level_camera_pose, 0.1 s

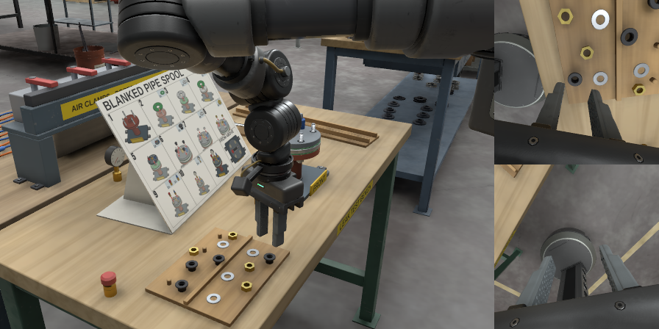R 552 222 1173, 0 100 0, 94 0 35, 57. L 41 473 715, 0 100 1, -64 -1 77, 32. Base. Camera 541, 0 42 91, 100 0 0
R638556543500600500594500535057 L510618429500600501436499577032 B500500500

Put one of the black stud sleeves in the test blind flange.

L510621428500600500436500577032
